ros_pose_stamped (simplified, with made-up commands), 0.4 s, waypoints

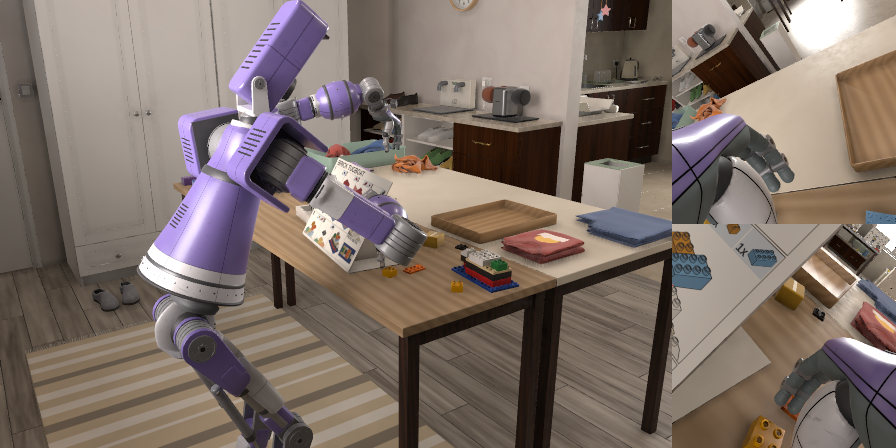R 474 -10 848, 0 0 -100, 98 22 0, 46, tips 15 16 124, 23 77 125, 7 77 125, -10 40 66. L 702 289 1115, 0 0 -100, -91 -41 0, 43, tips 15 -17 124, 24 -75 125, 6 -75 125, -10 -40 66. Base. Camera -526 -1382 1498, 49 82 -30, 85 -52 -3
right_pose: {position: {x: 0.4738, y: -0.0100, z: 0.8475}, orientation: {x: -0.625, y: -0.781, z: -0.001, w: 0.002}}
right_gripper: {position: 0.0458}
right_thumb: {thumb_x: 0.0147, thumb_y: 0.0164, thumb_z: 0.1243}
right_index: {index_x: 0.0234, index_y: 0.0770, index_z: 0.1251}
right_middle: {middle_x: 0.0065, middle_y: 0.0775, middle_z: 0.1252}
right_ring: {ring_x: -0.0099, ring_y: 0.0401, ring_z: 0.0663}
left_pose: {position: {x: 0.7023, y: 0.2891, z: 1.1146}, orientation: {x: 0.841, y: -0.541, z: 0.000, w: 0.001}}
left_gripper: {position: 0.0430}
left_thumb: {thumb_x: 0.0151, thumb_y: -0.0174, thumb_z: 0.1241}
left_index: {index_x: 0.0237, index_y: -0.0754, index_z: 0.1251}
left_middle: {middle_x: 0.0062, middle_y: -0.0755, middle_z: 0.1248}
left_ring: {ring_x: -0.0101, ring_y: -0.0404, ring_z: 0.0661}
base: {forward: 0.0000, left: 0.0000, turn_left: 0.000}

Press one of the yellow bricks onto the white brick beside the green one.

right_pose: {position: {x: 0.4741, y: -0.0101, z: 0.8282}, orientation: {x: -0.625, y: -0.781, z: -0.001, w: 0.002}}
right_gripper: {position: 0.0463}
right_thumb: {thumb_x: 0.0148, thumb_y: 0.0162, thumb_z: 0.1243}
right_index: {index_x: 0.0233, index_y: 0.0771, index_z: 0.1251}
right_middle: {middle_x: 0.0067, middle_y: 0.0774, middle_z: 0.1255}
right_ring: {ring_x: -0.0098, ring_y: 0.0401, ring_z: 0.0668}
left_pose: {position: {x: 0.7022, y: 0.2892, z: 1.1143}, orientation: {x: 0.841, y: -0.541, z: 0.000, w: 0.001}}
left_gripper: {position: 0.0435}
left_thumb: {thumb_x: 0.0152, thumb_y: -0.0175, thumb_z: 0.1241}
left_index: {index_x: 0.0236, index_y: -0.0762, index_z: 0.1250}
left_middle: {middle_x: 0.0062, middle_y: -0.0762, middle_z: 0.1247}
left_ring: {ring_x: -0.0101, ring_y: -0.0404, ring_z: 0.0659}
base: {forward: 0.0000, left: 0.0001, turn_left: 0.000}
